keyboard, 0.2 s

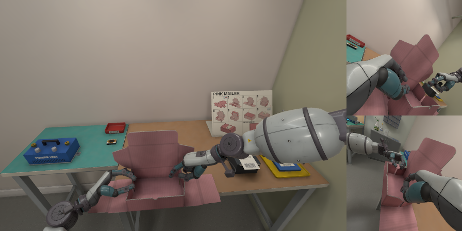R 68 581 415, -15 99 -5, -92 -12 38, 0, tips 44 95 117, 40 136 149, 8 50 80. L -180 600 410, 97 21 10, 4 27 -96, 15, tips 25 -46 151, 30 -77 154, 7 -84 155. Base. Head 9 32. Camera 685, 0 53 85, 100 0 0

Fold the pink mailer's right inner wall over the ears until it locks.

R> d25 s8 e4 j7 L> x1 thumb 1 -3 0 index 0 1 0 middle 1 1 0
